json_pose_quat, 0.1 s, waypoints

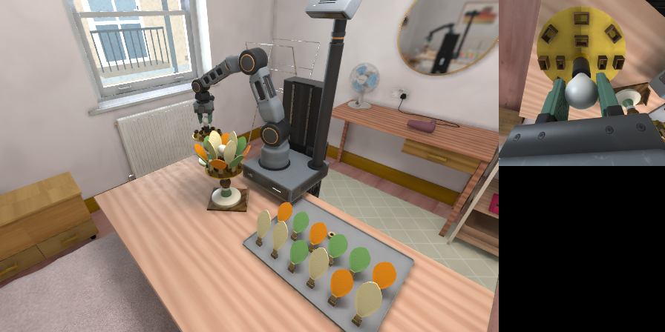R 158 -416 1063, -1 1 -100, -61 79 1, 40. Base. Camera 859 657 1573, -58 -61 -54, -72 70 -1
{"arm": {"position": [0.158, -0.416, 1.063], "rotation": [0.004, 0.323, -0.946, -0.006], "gripper": 0.040}, "base": [0.000, 0.000, 0.000]}

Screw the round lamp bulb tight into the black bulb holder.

{"arm": {"position": [0.159, -0.416, 1.064], "rotation": [0.004, 0.320, -0.947, -0.006], "gripper": 0.056}, "base": [0.000, 0.000, -0.001]}
